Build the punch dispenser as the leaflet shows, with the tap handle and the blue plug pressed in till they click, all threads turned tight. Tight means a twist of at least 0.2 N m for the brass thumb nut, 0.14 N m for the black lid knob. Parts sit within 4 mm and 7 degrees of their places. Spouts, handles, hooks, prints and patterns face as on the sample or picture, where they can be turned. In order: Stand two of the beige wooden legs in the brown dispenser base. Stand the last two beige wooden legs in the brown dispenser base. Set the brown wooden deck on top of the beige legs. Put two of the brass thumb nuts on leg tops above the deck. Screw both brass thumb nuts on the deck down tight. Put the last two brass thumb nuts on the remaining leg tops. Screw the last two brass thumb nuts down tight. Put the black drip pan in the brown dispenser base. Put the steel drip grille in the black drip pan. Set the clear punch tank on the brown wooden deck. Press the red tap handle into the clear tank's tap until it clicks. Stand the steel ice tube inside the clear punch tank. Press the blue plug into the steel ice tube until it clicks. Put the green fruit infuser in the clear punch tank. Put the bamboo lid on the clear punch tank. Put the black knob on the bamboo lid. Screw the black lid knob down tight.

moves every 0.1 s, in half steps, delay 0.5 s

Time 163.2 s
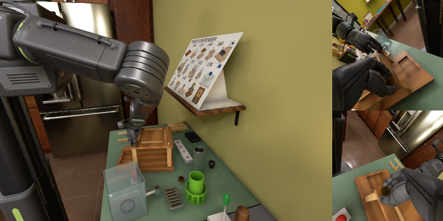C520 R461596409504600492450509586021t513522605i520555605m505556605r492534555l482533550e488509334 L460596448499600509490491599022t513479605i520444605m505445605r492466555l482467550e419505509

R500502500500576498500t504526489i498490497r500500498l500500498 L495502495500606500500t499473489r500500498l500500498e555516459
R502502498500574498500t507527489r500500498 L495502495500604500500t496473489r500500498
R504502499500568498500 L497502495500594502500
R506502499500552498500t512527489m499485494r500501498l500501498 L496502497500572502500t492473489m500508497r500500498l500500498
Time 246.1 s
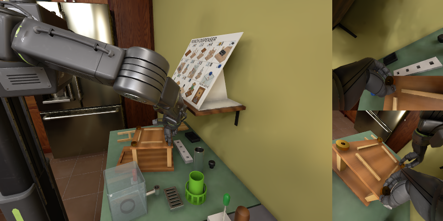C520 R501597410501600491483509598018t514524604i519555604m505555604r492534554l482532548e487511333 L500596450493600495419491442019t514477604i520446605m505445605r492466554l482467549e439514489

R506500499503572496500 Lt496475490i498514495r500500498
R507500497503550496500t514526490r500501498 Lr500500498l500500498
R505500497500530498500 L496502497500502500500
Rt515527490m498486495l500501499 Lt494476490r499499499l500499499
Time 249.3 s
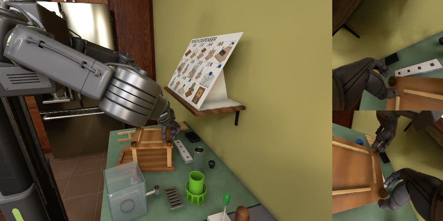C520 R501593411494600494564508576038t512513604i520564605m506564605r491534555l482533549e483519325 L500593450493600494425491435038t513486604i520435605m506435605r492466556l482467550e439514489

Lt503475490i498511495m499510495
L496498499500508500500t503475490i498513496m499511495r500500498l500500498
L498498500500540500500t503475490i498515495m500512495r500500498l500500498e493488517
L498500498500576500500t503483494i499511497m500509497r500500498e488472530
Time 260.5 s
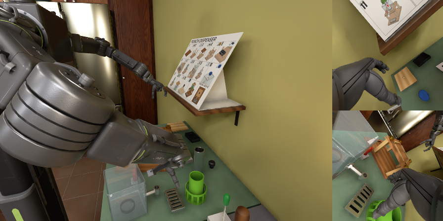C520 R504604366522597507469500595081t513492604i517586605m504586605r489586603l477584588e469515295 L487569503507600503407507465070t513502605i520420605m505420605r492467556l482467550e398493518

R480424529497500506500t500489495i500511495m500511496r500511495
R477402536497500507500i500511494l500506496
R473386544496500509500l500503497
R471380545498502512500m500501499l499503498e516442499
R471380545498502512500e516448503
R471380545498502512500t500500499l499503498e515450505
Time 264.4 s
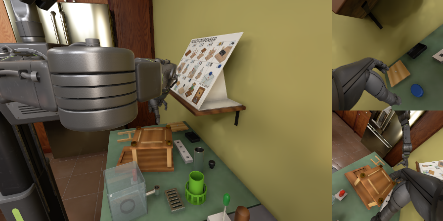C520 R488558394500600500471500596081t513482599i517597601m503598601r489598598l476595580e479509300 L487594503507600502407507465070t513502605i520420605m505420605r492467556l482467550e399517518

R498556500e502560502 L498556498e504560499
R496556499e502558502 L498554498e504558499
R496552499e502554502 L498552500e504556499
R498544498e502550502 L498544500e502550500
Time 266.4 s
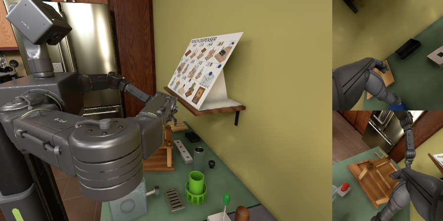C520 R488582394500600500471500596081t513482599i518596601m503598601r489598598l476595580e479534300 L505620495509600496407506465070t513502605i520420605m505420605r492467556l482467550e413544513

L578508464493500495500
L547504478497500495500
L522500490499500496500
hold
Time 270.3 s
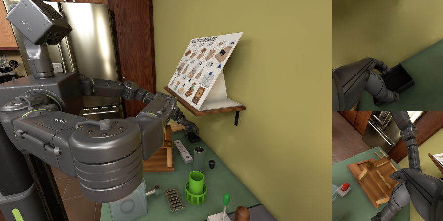C520 R488582393500600500471500596081t513482599i517596601m503598601r489598598l476595580e479534300 L538629480514598483407507464056t512495605i520427605m505427605r492467554l482467548e443554489

L431458477
L456474486
Lr500499498l500499499
hold
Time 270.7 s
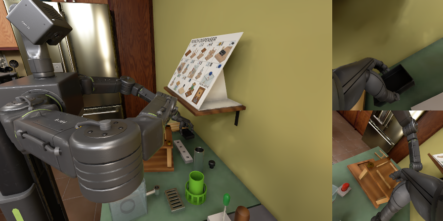C520 R488582393500600500471500596081t513482599i517596601m503598601r489598598l476595580e479534300 L527620477514598484407508464055t513495605i520427605m505428605r492467551l482467546e434548499

hold
hold
B499501500
Li499508500r500499499l500499499 B492505500
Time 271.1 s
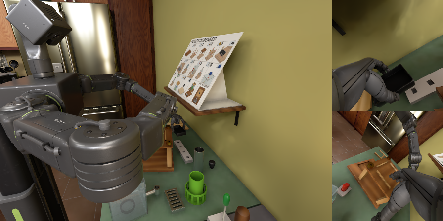C520 R488582393500600500471500596081t513482599i517595601m503598601r489598598l476595580e479534300 L515612473515598484407508464055t513495605i520427605m505428605r492467549l482466544e426544507

B480512500
B468520500
B459526500
Lr499499500 B455529500
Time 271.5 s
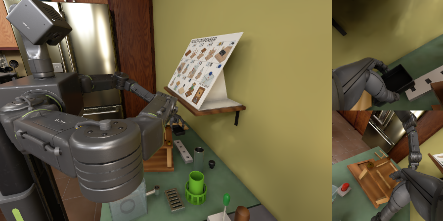C520 R488582393500600500471500596081t513482599i517595601m503598601r489598598l476595580e479534300 L515612473514598483407507464055t513495605i520427605m505428605r492466548l482465544e425543507

B457527500
B465522501
L507502497500500502500 B476515501
B489507500
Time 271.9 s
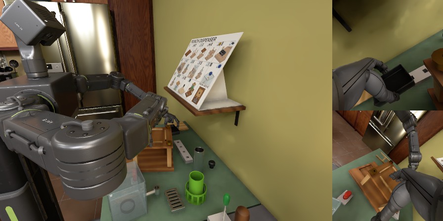C520 R477582396500600500471499596081t513482599i517596601m503598601r489598598l476595580e470534302 L504612475514598483407507464055t513495605i520427606m505428605r492465547l482464543e416543510

hold
hold
hold
hold
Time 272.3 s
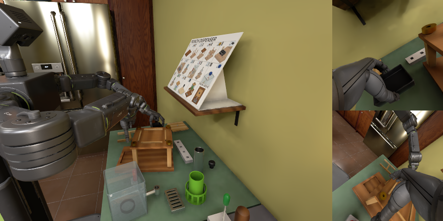C520 R455582403501600500470500595081t513482599i517596601m503598601r489598598l476595580e449534308 L482612482514597483407508464055t513495605i520427606m505428605r491464547l482464543e395543515

hold
L496498499
hold
hold
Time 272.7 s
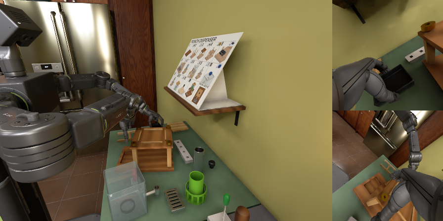C520 R456583402500600500470500596081t513482599i517596601m503598601r489598598l476595580e446534309 L482612482513598483407506464055t513495605i520427606m505428605r491464547l482464543e392543516

hold
hold
hold
hold
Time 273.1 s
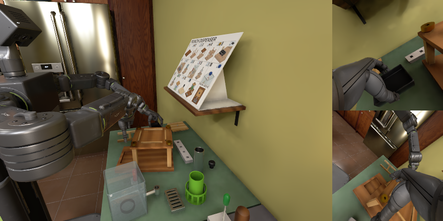C520 R454582403500600500470500596081t513482599i517596601m503598601r489598598l476595580e446534309 L481612482514598483407507464055t513495605i520427606m505428605r491464547l482464543e392543516

L477498492500506500500
L452500483500514502500
L419500474498522502500
L395500466498530502500
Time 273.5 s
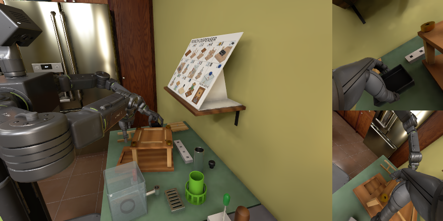C520 R455582403500600500470500596081t513482599i517596601m503598601r489598598l476595580e446534309 L481612482514598483407507464055t513495605i520427606m505428605r491464547l482464543e392543516

L379500461497534504500e424492536
L374500458497536504500e423490532
L374500456497536504500t502483499e423490528
Ri500501498 L375500452497536504500e426494523
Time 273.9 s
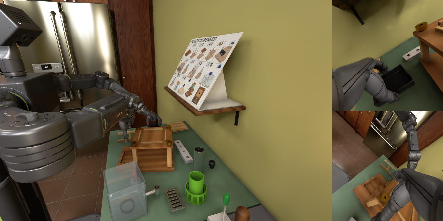C520 R455582402500600500470500596081t513482599i517597601m503598601r489598598l476595580e446534309 L477612480512598482405506468055t513495605i520427606m505428605r491464547l482464543e390543517

L381504441497534506500e440500517
L392506426495530505500e462506509
Ri501503498 L422514406495522507500e511516496
L456518388
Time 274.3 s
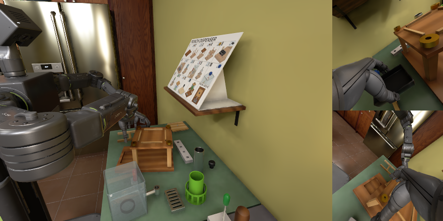C520 R455582403500600500470500596081t513482599i517597601m503598601r489598598l476595580e446534309 L458612474508598480401505486055t513495605i520427606m505428605r491464547l482464543e378542523

L497522379497502507500
L529524377497494506500
L547524381497486506500e631546431
L554524386495484503500
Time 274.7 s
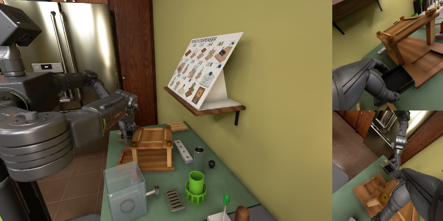C520 R455582403500600500470500596081t513482599i517595602m503598601r489598598l476595580e446534309 L439613464502597477400503505055t514495605i520427606m505428605r491464547l482464543e367542527

L547522405495486503500
L536520427498488502500
L521512455t500484499m500507499
hold
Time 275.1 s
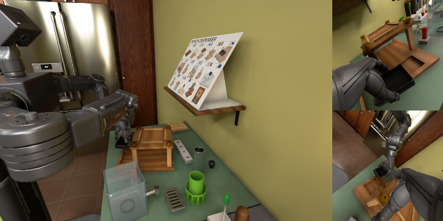C520 R455582403500600500470500596081t513482599i518595601m503598601r489598598l476595580e446534309 L438617445498597476400499506055t514495605i520427606m505428605r491464547l482464543e380548522

hold
hold
L498500502
Ri500503498
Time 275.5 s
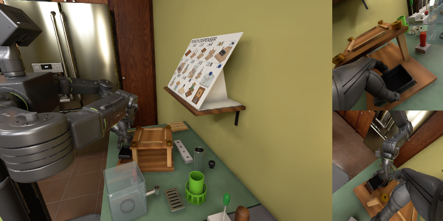C520 R455582402500600500470500596081t513482599i518596601m503598601r489598598l476595580e446534309 L446621429497596474400497498055t514495605i520427606m505428605r491464547l482464543e397556510

Ri500503498
Ri500503498
L500500502
hold
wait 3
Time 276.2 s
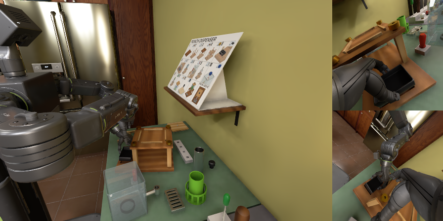C520 R455582402500600500470500596081t513482599i518596601m503598601r489598598l476595580e446534309 L447622428498596474400497497056t513495605i520427606m505428605r491464547l482464543e399557507

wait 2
L498500502498500500500
L499502504496500501500
L499506504
L500508502
L500510502
Ri500503498 L500510502
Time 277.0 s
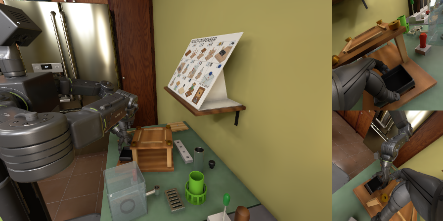C520 R455582402500600500470500596081t513482599i518596601m503598601r489598598l476595580e446534309 L447622428498596474400497497056t513495605i520427606m505428605r491464547l482464543e399557507

Ri500503498 L502506502
Ri500503498 L503502505
L505500507
L503500507501500496500t499484499
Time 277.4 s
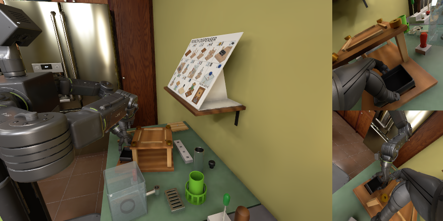C520 R455582402500600500470500596081t513482599i518596601m503598601r489598598l476595580e446534309 L447623428497596472400496497056t513495605i520427606m505428605r491464547l482464543e398558508

L500502502503500493500
L496506499506500491500
L496508499506500489500e503508494
L496510499506500491500
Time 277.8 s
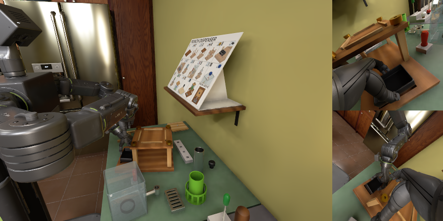C520 R455582402500600500470500596081t513482599i518596601m503598601r489598598l476595580e446534309 L448624429497596472400496497056t513495605i520427606m505428605r491464547l482464543e398559508

L496512499505500493500
L496510499503500494500
hold
hold
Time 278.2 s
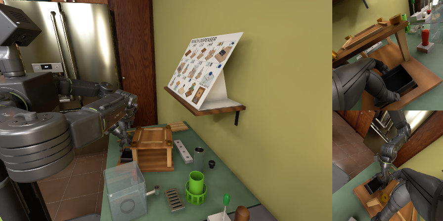C520 R455582402500600500470500596081t513482599i518596601m503598601r489598598l476595580e446534309 L448625429501596474400500497056t513496605i520428606m505428605r491464547l482464543e398560508

hold
hold
L498500500t500492500i500503500m500503500
Ri500503498 Lt501500500i500500501m500501500
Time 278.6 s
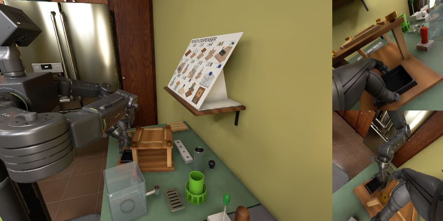C520 R455582402500600500470500596081t513482599i518596601m503598601r489598598l476595580e446534309 L448627429505597476400504497055t513496605i520428606m505428605r491464547l482464543e398561507

Ri500503498 L498498500t500501500i500499500m500499500
Ri500503498 Lt500502500i500499500m500498500
Lt500502500i500498500m500498500
Lt500502500i500497500m500497500
Lt500505500i500494500m500494500r500500501l500501503
Lt500503500m500494500r500502505
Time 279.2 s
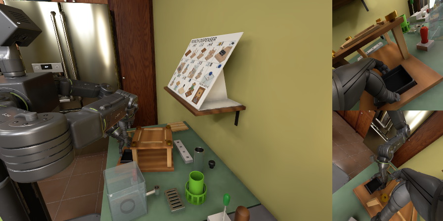C520 R455582402500600500470500596081t513482599i518596601m503598601r489598598l476595580e446534309 L448627429505597476400504497057t513497604i520427606m505427605r491464547l482464543e398561507

Lr500501504l500501503
Ll501502504
R505504493 L495486505500502500500t500494500i500504499m500507500r500501505l501502505
R520512479500500498500 L490464510502504500500t500488500i500509499m500512500
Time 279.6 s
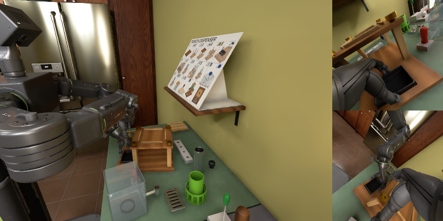C520 R455582402500600500470500596081t513482599i518595601m503598601r489598598l476595580e446534309 L448627429505597476400505497063t513499604i520424606m505425605r491464547l482464543e398561507

R542524461501502496500 L476450530504514501500t499488500i500510500m500512500
R561534445 L455450555508528500500t499488500i500512500m500512500r500500501
R576546431503502494500 L436454579510540500500t500489500i500513500m500512500e417426572
R583554428503502494500 L426458592512546500500t500489500i500512500m500510500e398414576
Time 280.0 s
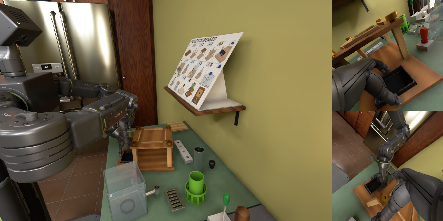C520 R455582402500600500470500596081t513482599i518595601m503598601r489598598l476595580e446534309 L448627429505597476400505497070t513502604i520420606m505419605r491465551l482467547e398561507

R585560427501502494500 L435444594512544500500i500505500m500505500e396404564
R583566428501500494500i500503498 L458424590514540501500t500497500i500503500m500503500
R583572430501500494500i500503498 L494402574516528501500t500501500
R580578434501500494500i500503498 L533388551514514501500t500496499i499505499m500504499r500500499l500500499
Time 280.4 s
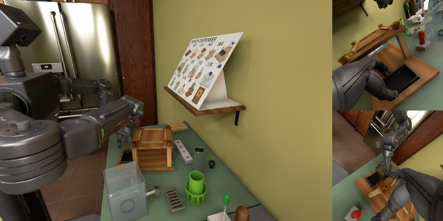C520 R463587396501600501471499596081t513482599i518596601m503598601r489598598l476595580e444536306 L443619435503598479400504507043t512489605i520433606m505434605r491467555l482467550e394556512

R579582438501500494500 L562382528514500501500t500498500i500501500m500501500r500499500l500499500
R577586439501498494500e514534525 L579382511512490500500e540414473
R574590441501498494500e518536532 L589388503512484500500m500498500r500500501e553418465
R572590444501498494500 L596392500511482498500m500499500e559424456
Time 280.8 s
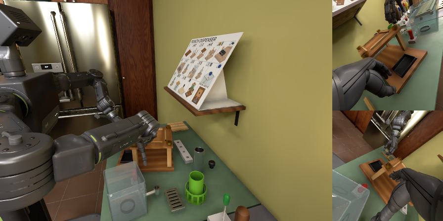C520 R477597384504600503472499596081t513482599i517596601m503598601r489598598l476595580e441541303 L434610451499599487405503531026t513480605i520441605m505442605r491467555l482467550e377541523

R564582451501498494500 L586424498509484498500l500501500
R552566461501498494500 L564476498507488497500
R535546474 L539512499504492499500
R519524487 L518520501
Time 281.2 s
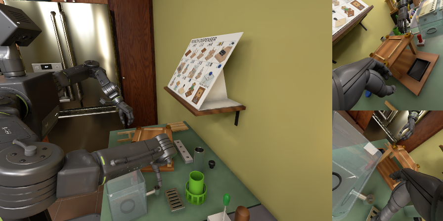C520 R490611373506600504471498596081t513482599i517595601m503598601r489598598l476595580e442547304 L444591456499600494405500532023t513478604i520443605m505444605r491466555l482467550e376526523

hold
hold
L496500499
hold
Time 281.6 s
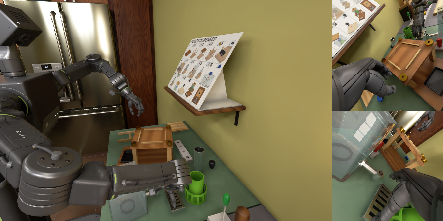C520 R501624365508600505470497595081t513482599i517595601m503598601r489598598l476595580e445554311 L458581456499600499403499523023t513479605i520443605m505443605r491466556l482467550e385516517

hold
Ri500503498
R498498502
hold
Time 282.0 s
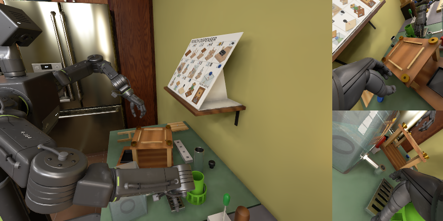C520 R503626364509599505470498595081t513482599i517596601m503598601r489598598l476595580e446556313 L459583456500600500403500522023t513479605i520443605m505443605r491466556l482468550e388517516

R498498502
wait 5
R498516500
R500532500
R500532500
hold
hold
